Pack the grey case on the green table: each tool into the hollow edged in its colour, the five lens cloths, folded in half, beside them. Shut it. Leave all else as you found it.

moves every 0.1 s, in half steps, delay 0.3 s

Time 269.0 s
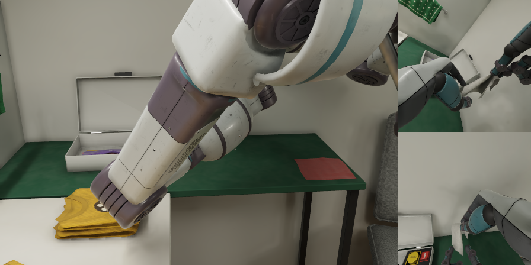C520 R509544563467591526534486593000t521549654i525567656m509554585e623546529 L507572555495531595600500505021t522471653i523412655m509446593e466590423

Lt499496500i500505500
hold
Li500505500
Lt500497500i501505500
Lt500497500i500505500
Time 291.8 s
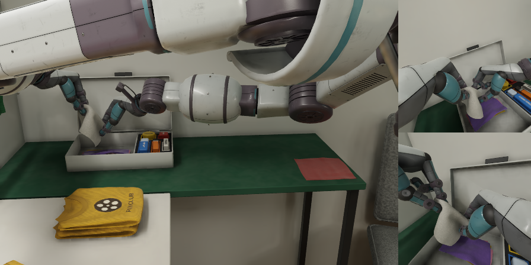C520 R420604556434575498477483596004t521542654i523578656m509554593e576567508 L407584550536591521494524403000t520454654i525435655m509444578e411522407

Rt500505500i501493500
Rt500505500i501492499
Rt500505500i501493499
Rt500506499i501493498
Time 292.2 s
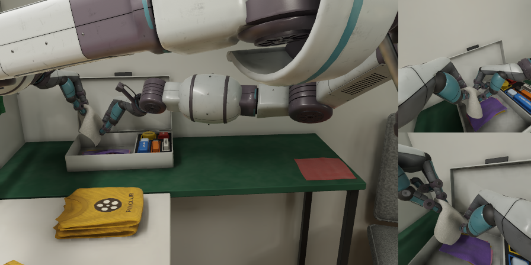C520 R420604556434575498477483596000t522547654i524571656m509554593e576567508 L407584550536591521494524403000t520454654i525435655m509444578e411522407

Rt500505499i501495499
Rt500508497i501491497m500500499
Rt501512496i502488496m500499496
Ri502488496
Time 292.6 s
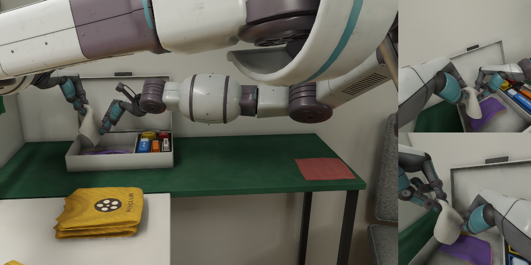C520 R420604556434575498477483596000t522549654i524569656m509554592e576567508 L407584550536591521494524403000t520454654i525435655m509444578e411522407

Rm500500496
Rm500500496
Rm500500496
R503500500501500498500m500500496
R504498498m500500496
